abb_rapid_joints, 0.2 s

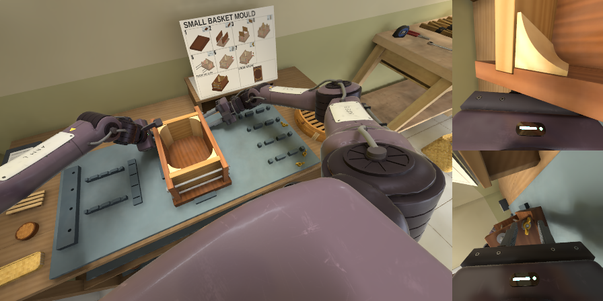R joints 60 56 -87 61 -22 53 -31, 608 -283 72, 35 84 -41, -38 -28 -88, 43. L joints 80 12 -100 65 -42 -11 -146, 653 -51 70, 42 -34 -84, -85 17 -50, 16. Torso joints 740. Base. Head -35 56. Camera 115 -43 638, 46 -32 -83, -57 -82 0
T_ROB_R: MoveAbsJ [60.2,56.4,-87.1,60.7,-22.2,52.6,-30.9], vmax, fine, tool0;
T_ROB_R: g_MoveTo 42.9;
T_ROB_L: MoveAbsJ [80.0,12.3,-99.8,65.4,-42.2,-11.3,-146.2], vmax, fine, tool0;
T_ROB_L: g_MoveTo 16.1;
Set_torso [739.5];
Set_base [0.0,0.0,0.0];
Set_head [-34.8,55.9];

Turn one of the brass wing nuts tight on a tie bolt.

T_ROB_R: MoveAbsJ [63.5,57.4,-94.6,62.4,-13.5,53.0,-52.7], vmax, fine, tool0;
T_ROB_R: g_MoveTo 45.8;
T_ROB_L: MoveAbsJ [79.9,12.3,-99.9,65.2,-42.1,-11.1,-146.2], vmax, fine, tool0;
T_ROB_L: g_MoveTo 0.0;
Set_head [-34.7,55.9];
